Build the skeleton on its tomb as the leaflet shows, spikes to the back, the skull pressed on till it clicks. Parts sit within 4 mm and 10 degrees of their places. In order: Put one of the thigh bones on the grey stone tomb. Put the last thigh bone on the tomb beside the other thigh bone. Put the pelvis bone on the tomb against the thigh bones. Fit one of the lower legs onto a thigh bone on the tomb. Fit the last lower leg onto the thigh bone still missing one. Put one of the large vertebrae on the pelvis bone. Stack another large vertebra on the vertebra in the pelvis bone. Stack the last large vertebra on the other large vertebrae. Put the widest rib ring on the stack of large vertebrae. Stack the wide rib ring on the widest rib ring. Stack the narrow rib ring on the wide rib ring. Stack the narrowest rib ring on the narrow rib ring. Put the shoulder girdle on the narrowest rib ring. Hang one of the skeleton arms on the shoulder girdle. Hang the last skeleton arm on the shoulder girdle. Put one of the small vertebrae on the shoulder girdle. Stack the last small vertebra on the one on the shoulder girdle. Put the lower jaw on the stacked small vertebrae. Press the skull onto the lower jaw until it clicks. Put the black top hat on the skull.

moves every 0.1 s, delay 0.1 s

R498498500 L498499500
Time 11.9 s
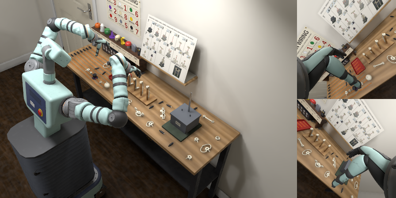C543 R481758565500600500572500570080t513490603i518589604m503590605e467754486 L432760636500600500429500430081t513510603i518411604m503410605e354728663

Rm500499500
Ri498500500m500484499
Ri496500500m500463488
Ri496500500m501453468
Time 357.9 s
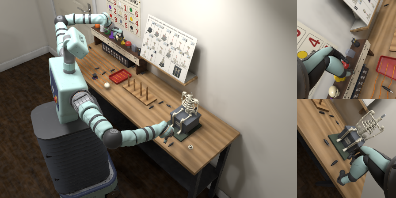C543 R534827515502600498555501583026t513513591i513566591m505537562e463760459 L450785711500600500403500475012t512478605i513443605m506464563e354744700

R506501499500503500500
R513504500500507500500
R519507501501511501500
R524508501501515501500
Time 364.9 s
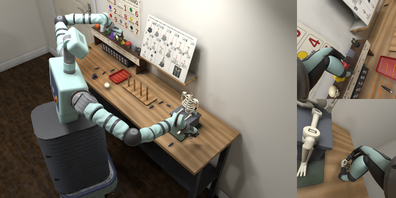C543 R568832529500600507600500499013t514520591i514556592m505537554e485780482 L450785711500600500403500475012t512478605i513443605m506464563e354743700

R496461523501518500500t501504498i501495498m500501500
R496462523501517501500
R496462523501517501500e514485523
R496462522500518500500
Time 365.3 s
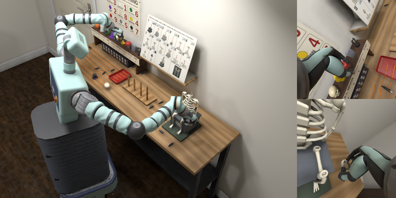C543 R567817538501600508597501475013t515521591i514556591m505538554e488776487 L450785711499600500403500475012t512478605i513443605m506464563e354744700

R496462522500518500500
R496462523501518500500
R495461524501518500500
R495460525501518500500
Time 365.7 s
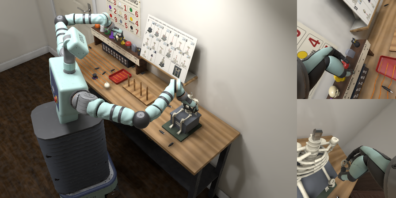C543 R565798550504600509584501446013t515521591i515556591m505538554e495767501 L450785711499600500403500475012t512478605i513443605m506464563e354743700

R495461527501517500500
R495465528500515500500
R495475524500511500500
R496486518500508500500
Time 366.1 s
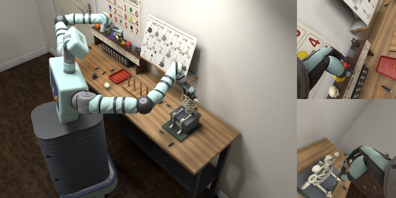C543 R564785561506599509571502430013t515521591i515556591m505538554e498760515 L450785711499600500403500475012t512478605i513443605m506464563e354743700

R498493509
R499497501500501499500
hold
hold
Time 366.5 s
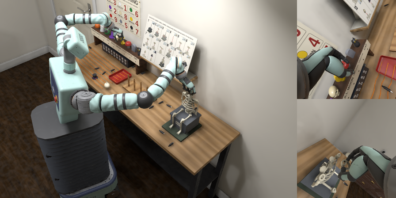C543 R563783565506599509568502426013t515521591i515556591m505538554e498757521 L450785711500600500403500475012t512478605i513443605m506464563e354743700

hold
hold
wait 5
R503499503503500498500
R507500506506499495500
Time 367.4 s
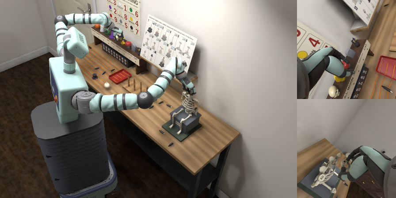C543 R563783565507599509568502426013t515521591i515556591m505538554e498757522 L450785711500600500403500475012t512478605i513443605m506464563e354743700

R507502505506499495500
R505504502505500497500
R502505501503500498500
R499504499
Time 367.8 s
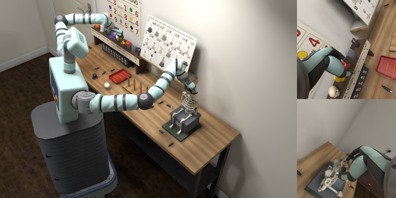C543 R567784568512598517568504427013t515521591i515556591m505538554e498759521 L450785711500600500403500475012t512478605i513443605m506464563e354743700

R498503499
R499503499
R499503499
R499503498
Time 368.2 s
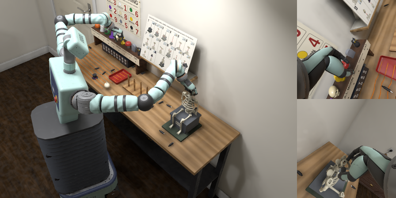C543 R567787568513598517568504427013t515521591i515556591m505538554e498761520 L450785711500600500403500475012t512478605i513443605m506464563e353743700

hold
hold
hold
hold
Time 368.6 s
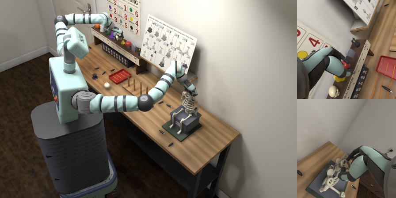C543 R567788568513598517569504427013t515521591i515556591m505538554e498761520 L450785711500600500403500475012t512478605i513443605m506464563e353743700

Rt499504499
R499499498
hold
hold
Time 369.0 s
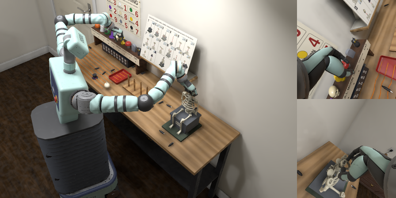C543 R567788568513598517568504427013t515521591i515556591m505538554e498761520 L450785711500600500403500475012t512478605i513443605m506464563e353743700

R498503498
R498507498
R499506498
R499504498
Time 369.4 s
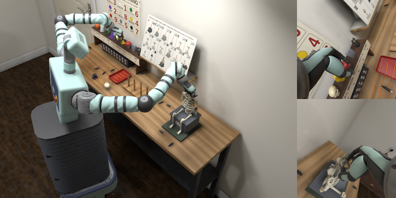C543 R567790568513598517568504427013t515521591i515556591m505538554e498762519 L450786711500600500403500475012t512478605i513443605m506464563e353743700

hold
hold
hold
Lt500503500i500496501m499500503
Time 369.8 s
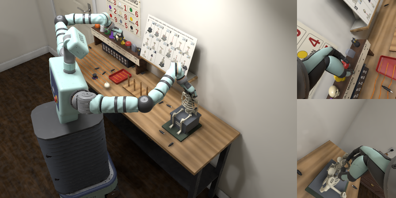C543 R567791568513598517568504427013t515521591i515556591m505538554e498763519 L450785711500600500403500475012t512478605i513443605m506464563e353743700

Lt500513502i500487502m499496518
Lt500524501i502476501m498477536
Lt501528498i505474498m499456537
Lt501521497i505481497m500455524
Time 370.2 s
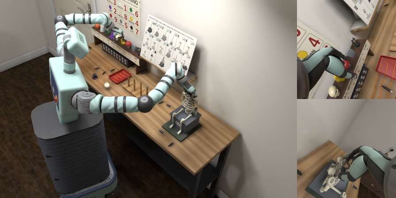C543 R567791568513598517568504427013t515521591i515556591m505538554e498763519 L450786711500600500403500475054t512499606i515420607m503445598e353743700

Li505490498m502466507
Lm502483500
hold
hold
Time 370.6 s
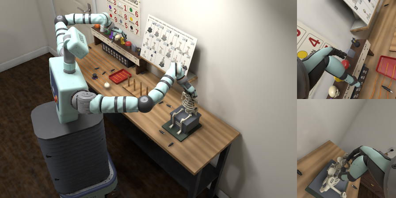C543 R567791568513598517568504427013t515521591i515556591m505538554e498763519 L450786711500600500403500475081t513510603i519412605m505412605e353743700

Rt498504497i500496499
hold
hold
hold
